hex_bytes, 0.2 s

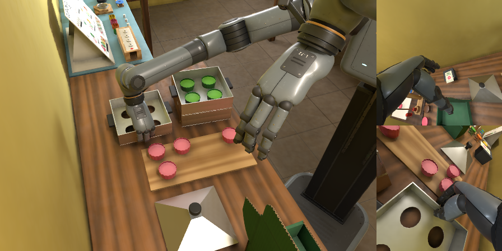R -146 798 728, -11 97 22, 41 25 -88, 2, tips 16 37 124, 24 56 125, 6 55 125, -13 54 121. L 132 369 361, 0 100 0, 71 0 70, 96, tips 17 13 122, 29 -106 123, 6 -107 125, -18 -107 121. Base. Camera 840, 0 72 69, 100 0 0

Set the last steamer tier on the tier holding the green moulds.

800800800800800800FFF80682A7F58008008008008008008037EC801800800800800800800000800800800800800800800800800800800800800800800
